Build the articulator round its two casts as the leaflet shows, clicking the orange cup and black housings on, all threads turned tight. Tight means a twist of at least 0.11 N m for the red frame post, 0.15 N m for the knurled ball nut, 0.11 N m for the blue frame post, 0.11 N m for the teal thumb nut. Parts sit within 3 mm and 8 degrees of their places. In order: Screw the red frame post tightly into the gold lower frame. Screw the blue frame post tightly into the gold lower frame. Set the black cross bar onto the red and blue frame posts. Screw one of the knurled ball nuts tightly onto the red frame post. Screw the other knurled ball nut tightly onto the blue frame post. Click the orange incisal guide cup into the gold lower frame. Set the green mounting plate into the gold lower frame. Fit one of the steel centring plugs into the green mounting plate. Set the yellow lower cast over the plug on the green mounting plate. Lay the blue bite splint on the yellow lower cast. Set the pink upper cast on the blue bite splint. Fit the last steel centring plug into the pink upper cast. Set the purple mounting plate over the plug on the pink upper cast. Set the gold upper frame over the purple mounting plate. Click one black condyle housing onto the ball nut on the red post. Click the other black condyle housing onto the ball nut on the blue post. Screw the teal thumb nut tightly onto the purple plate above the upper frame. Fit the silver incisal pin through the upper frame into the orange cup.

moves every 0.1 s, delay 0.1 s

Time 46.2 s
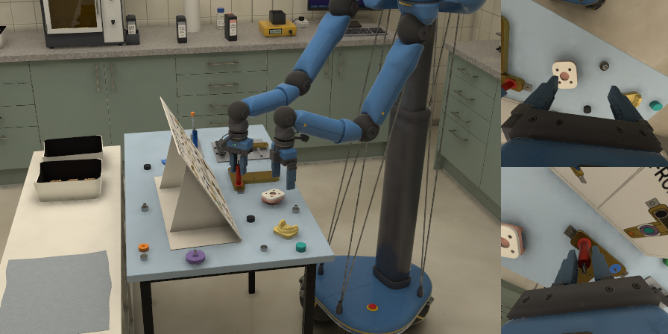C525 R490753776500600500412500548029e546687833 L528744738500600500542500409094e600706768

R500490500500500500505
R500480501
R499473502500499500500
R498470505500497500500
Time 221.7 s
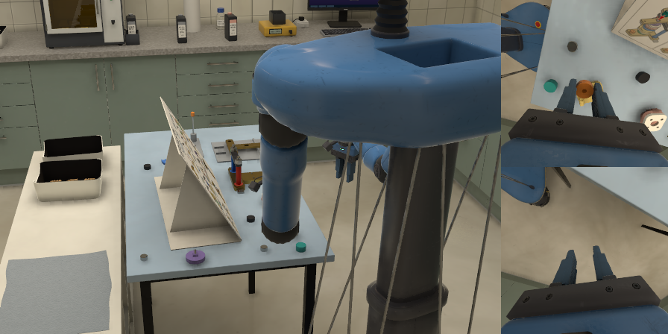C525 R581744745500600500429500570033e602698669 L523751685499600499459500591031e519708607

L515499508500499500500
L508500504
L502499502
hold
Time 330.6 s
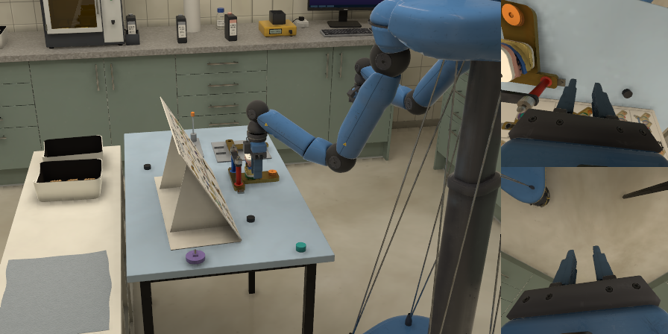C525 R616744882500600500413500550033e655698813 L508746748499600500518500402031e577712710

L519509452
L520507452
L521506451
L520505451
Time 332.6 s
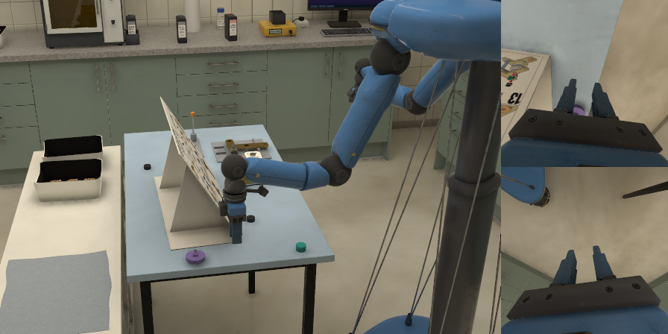C525 R616744882500600500413500550033e655698813 L484753660501600500518500402031e556703684

L455501494500500501500
L461500495
L468499497
L477499498
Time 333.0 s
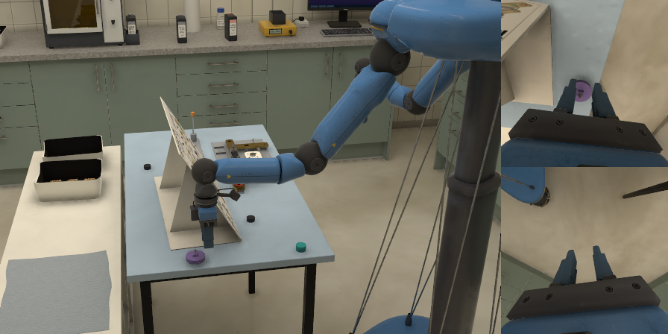C525 R616744881500600500413500550033e655698813 L466754657501600500519500402031e540691680

L485499499
L492499500
hold
hold
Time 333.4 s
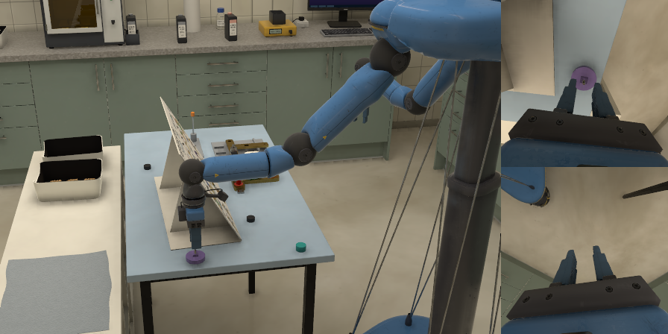C525 R616744882500600500413500550033e655698813 L460754656500600500518500402031e536687679

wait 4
L500499500500500500540
hold
hold
hold
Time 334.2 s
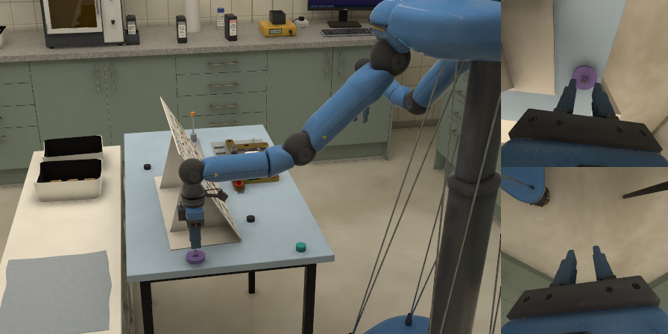C525 R616744882500600500413500550033e655698813 L460754656500600500518500402044e536687679

hold
hold
hold
hold
L500504500
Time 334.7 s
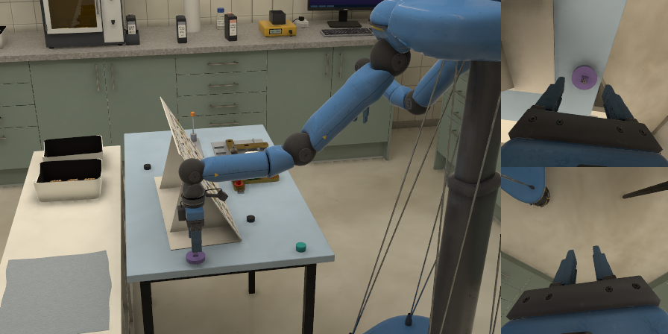C525 R616744882500600500413500550033e655698813 L460754656500600500518500402071e536687679

L500512500
L500519500
L500522499
L500520500
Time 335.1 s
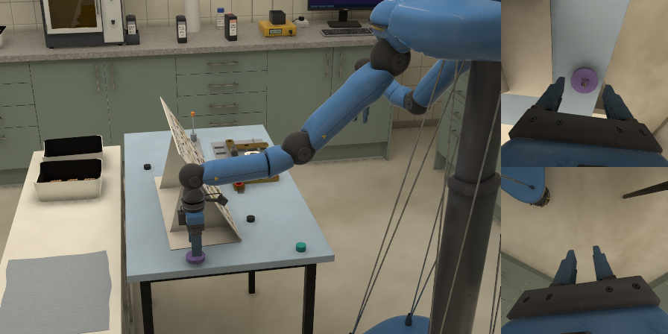C525 R616744882500600500413500550033e655698813 L460760656500600500518500402071e535686679

L500516500
L500509500
hold
L500500500
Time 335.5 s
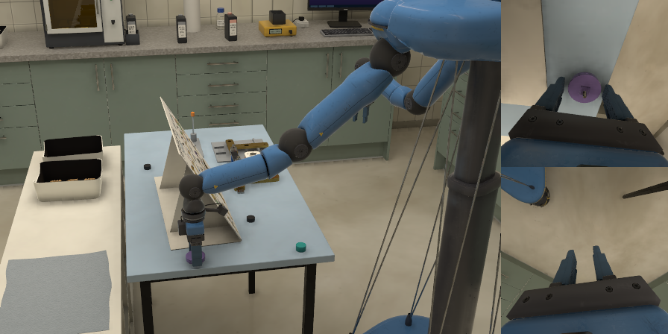C525 R616744881500600500413500550033e655698813 L460766656500600500519500402071e533684678

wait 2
L500500500500500500460
L500500500500500500460
L500500500500500500460
hold
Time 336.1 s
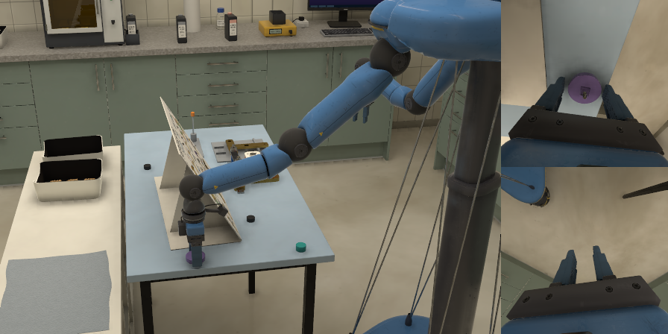C525 R616744882500600500413500550033e655698813 L460766656500600500519500402071e533683678

L500499499500500500460
L500499499500500500490
L500499500500500500490
L500499500500500500490
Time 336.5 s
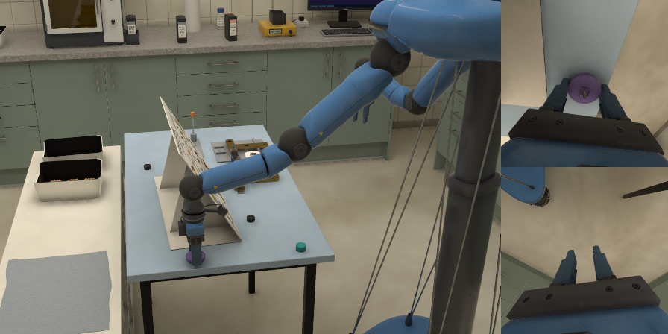C525 R616744882500600500413500550033e655698813 L460766656500600500519500402057e533683678

hold
hold
L501500500
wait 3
L500491500
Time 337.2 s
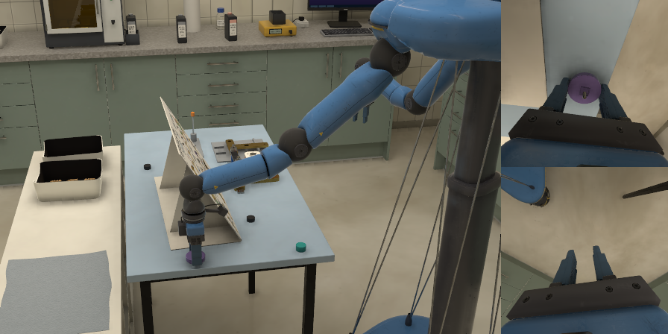C525 R616744882500600500413500550033e655698813 L460766656500600500519500402057e533684678

L501483500
L505482498
L511484496500501500500
L522489495
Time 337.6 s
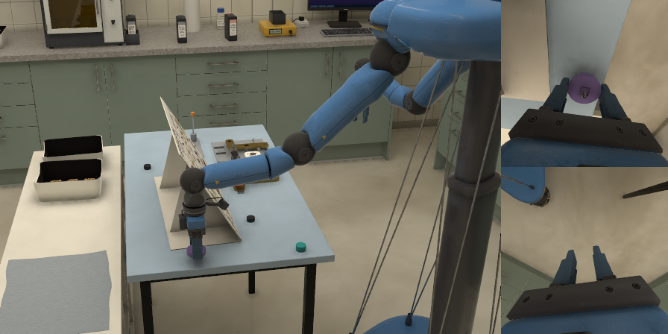C525 R616744882500600500413500550033e655698813 L462759655500600500518500402057e538689679

L531494494500501500500
L539498498500502500500
L546499504500503500500
L547499515500504499500
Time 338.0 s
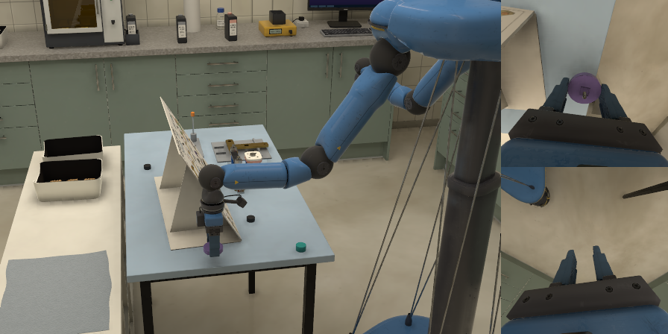C525 R616744881500600500413500550033e655698813 L479757655499600499515500401057e555702682

L544498525500504499500
L539498534500505499500
L534498540501505499500
L528498544501505499500
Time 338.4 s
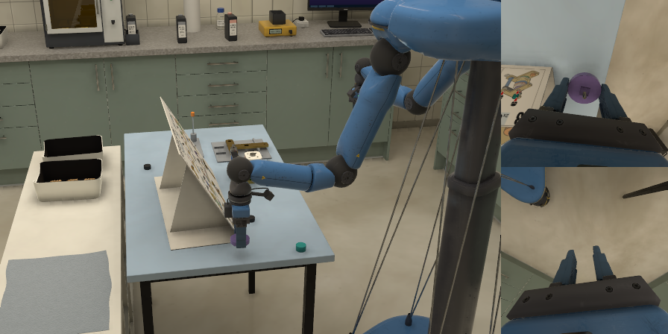C525 R616744882500600500413500550033e655698813 L496756669500600500508500400057e572711690

L523499547500506500500
L519499549500506500500
L516498551501505499500
L513498551501505499500
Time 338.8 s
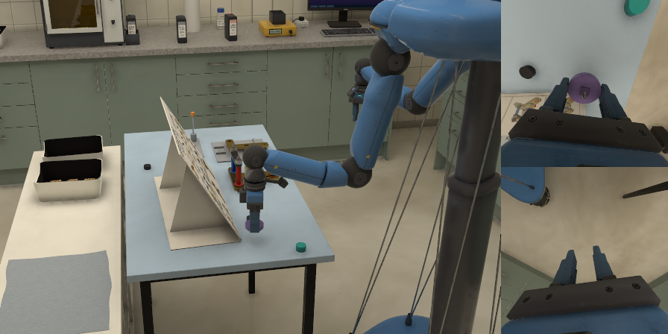C525 R616744882500600500413500550033e655698813 L506755690500600499500499400057e583714696

L511498551501505500500
L510498552501505500500
L509498553501505500500
L509498553500505500500
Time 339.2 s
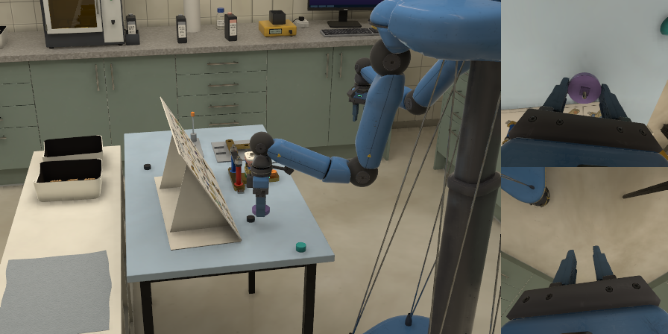C525 R616744882500600500413500550033e655698813 L510754713500600499492499400057e587715700

L508498552500505500500
L507498550501505500500
L506498546501505499500
L505499539501504499500
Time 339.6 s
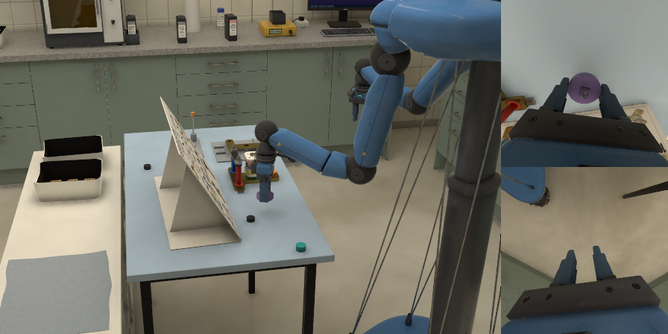C525 R616744882500600500413500550033e655698813 L514753734500600499485499401057e585714704

L505499532501503500500
L503499524
L502499517500501500500
L502499509
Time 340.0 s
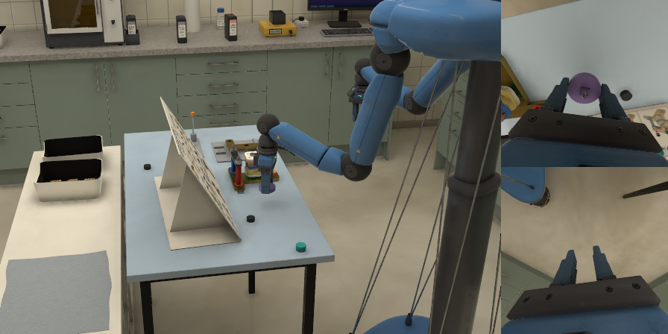C525 R616744882500600500413500550033e655698813 L516753745500600499482499402057e583714707

L501499503501501500500
hold
hold
hold
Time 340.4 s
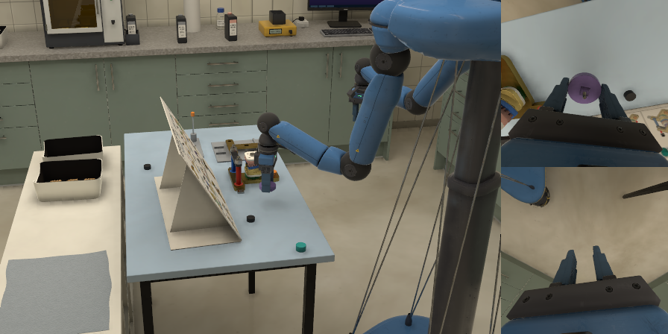C525 R616744882500600500413500550033e655698813 L516753746500600500481500402057e583714707

B502498506
B504494516
B507490527
B511487537
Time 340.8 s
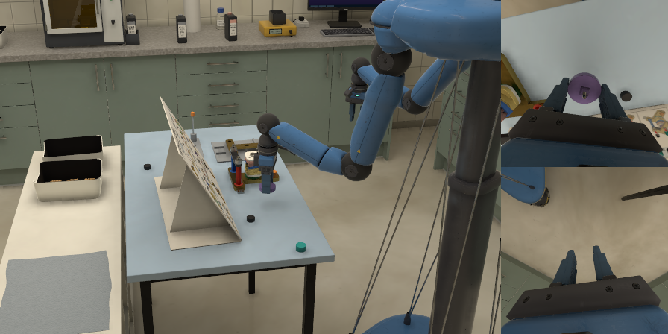C525 R611744882500600500412500547033e654698815 L515753743500600500484500401057e583714707

B514484547
B516481556
B518478563
B521477569
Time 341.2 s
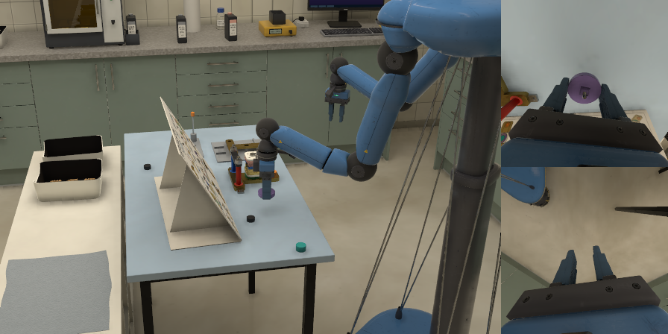C525 R583744883500600500405500530033e637698825 L515753730500600500502500400057e588714706

B522476573
B522475576
B522474577
B523474576
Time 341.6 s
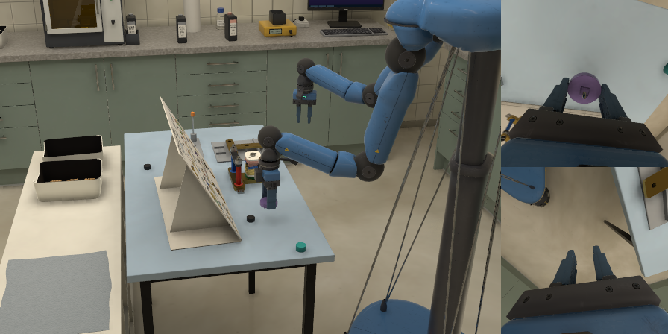C525 R548744877500600500400500507033e613698833 L517753712500600500525500403057e594714706

B522475573
B520477568
B518479562
B516481556
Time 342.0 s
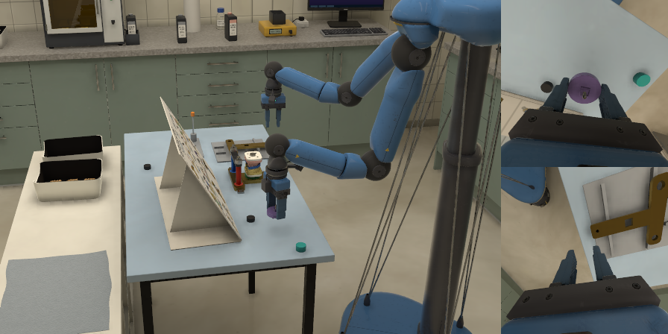C525 R518744865500600500401500486033e591698836 L523753697500600500545500411057e599714708

B513484548
B510488537
B508491527
B505494516
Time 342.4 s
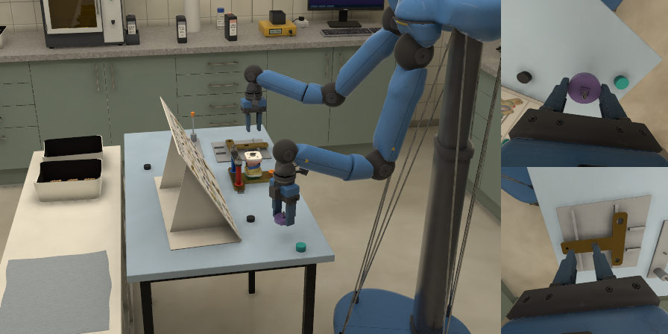C525 R502744855500600500403500474033e578698835 L527753688500600500556500417057e602714708

hold
hold
hold
hold
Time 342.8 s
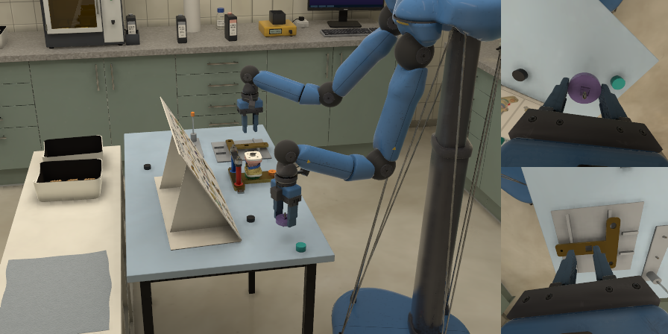C525 R501744854500600500404500473033e577698835 L528753688500600500557500418057e602714709

hold
hold
L498498508500501500500
L496496518500502500500
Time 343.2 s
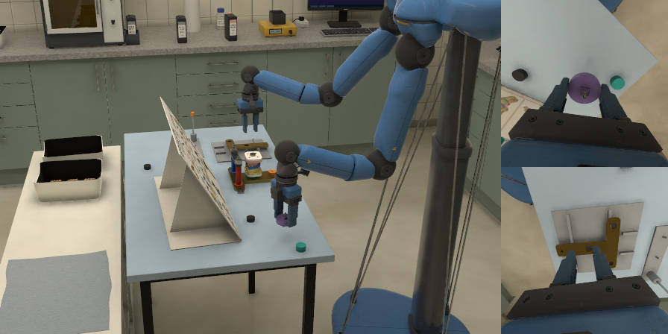C525 R501744854500600500404500473033e577699835 L527752689500600500556500417057e602714709

L494495527500503500500
L492494534500503500500
L490492541500504500500
L489492547500505500500
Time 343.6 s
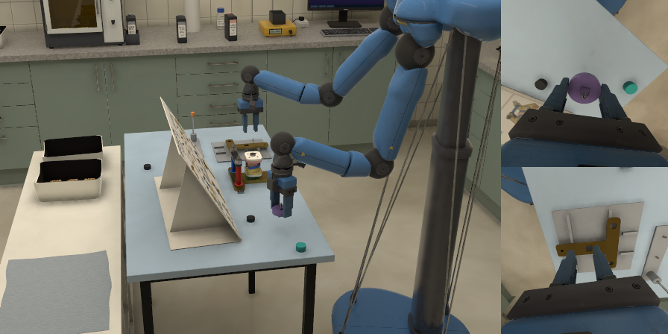C525 R501744854500600500404500473033e577698835 L524750704500600499552500414057e600713712

L489494550501505500500
L488494550501505500500
L488494550501506500500
L488494550501506500500
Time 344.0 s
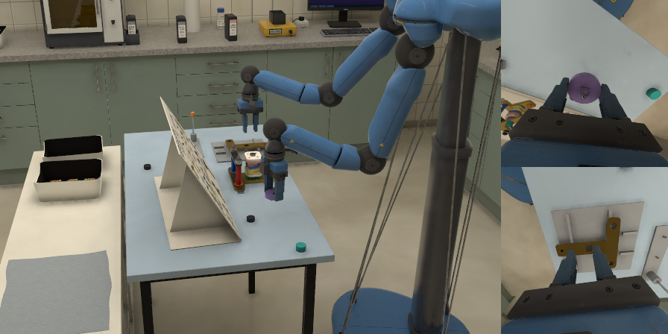C525 R501744854500600500404500473033e577698835 L519747727500600500544499410057e594712717

L488492550501505500500
L488490550500505500500
L488489550500505500500
L488488550501505500500
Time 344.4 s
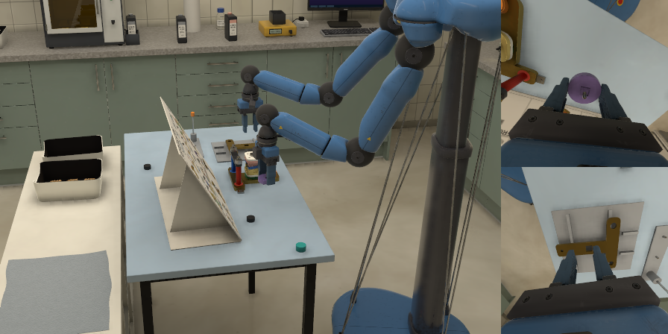C525 R501744854500600500404500473033e577698835 L513743749501600499537499407057e586708725

L488487549501505500500
L489487549501506501500
L489488549501506501500
L489490548500505500500
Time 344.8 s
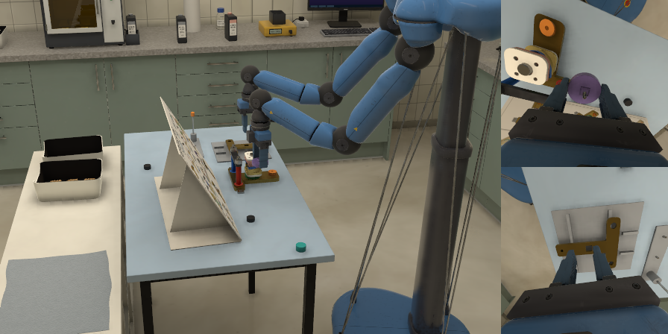C525 R501744854500600500404500473033e577698835 L509739768500600500530500405057e579703733

L490493544500504500500
L491497538501504500500
L492499531501504500500
L494501523
